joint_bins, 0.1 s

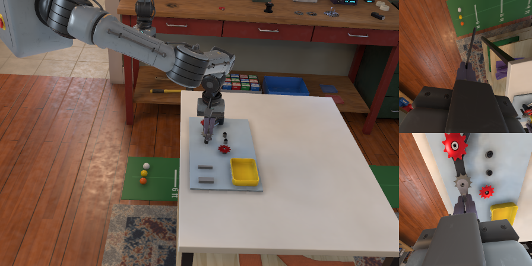R joints 67 56 -89 90 -71 -12 67, 463 -368 96, 0 0 -100, 81 -59 0, 8. L joints 74 31 -88 67 -78 -10 152, 568 246 129, 0 0 -100, 47 -88 0, 3. Torso joints 526. Base. Camera -372 -1293 984, 53 61 -59, 79 -61 7

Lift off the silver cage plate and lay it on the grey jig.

124 134 127 129 134 128 123 0 128 128 128 128 128 128 128 0 128 128 128 128
